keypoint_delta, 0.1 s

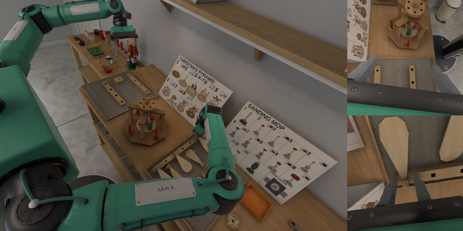R 246 726 506, -3 100 5, -75 1 -66, 34. L -175 445 801, 32 79 -53, -85 -1 -53, 110. Base. Camera 773, 11 74 66, 99 -14 0

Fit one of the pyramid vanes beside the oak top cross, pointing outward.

R500502500 L500500500496500497504500502 B500500500
